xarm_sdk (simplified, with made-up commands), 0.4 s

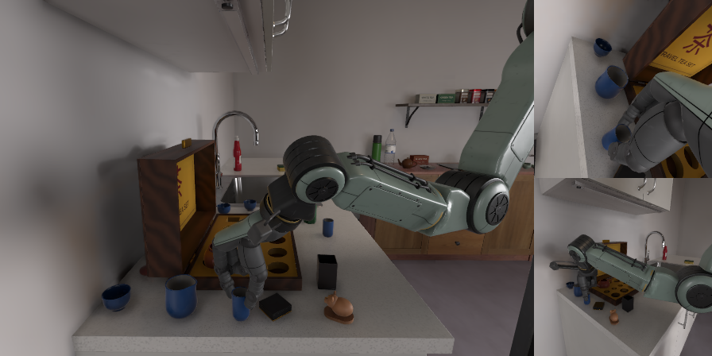R 686 168 51, 0 0 -100, 79 -61 0, 11, tips 20 34 148, 21 77 150, 8 52 78, -14 50 70. Base. Camera 628 582 354, 3 -97 -23, -100 -3 0
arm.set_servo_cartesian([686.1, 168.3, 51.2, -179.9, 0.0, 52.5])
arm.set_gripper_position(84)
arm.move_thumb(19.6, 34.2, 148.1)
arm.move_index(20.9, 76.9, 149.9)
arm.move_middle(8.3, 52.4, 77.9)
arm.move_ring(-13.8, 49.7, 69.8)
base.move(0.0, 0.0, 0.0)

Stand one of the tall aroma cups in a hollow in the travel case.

arm.set_servo_cartesian([685.4, 136.4, 101.7, -179.8, 0.0, 52.4])
arm.set_gripper_position(0)
arm.move_thumb(20.6, 46.0, 145.3)
arm.move_index(21.9, 65.4, 146.9)
arm.move_middle(8.3, 53.4, 76.3)
arm.move_ring(-13.8, 50.5, 67.8)
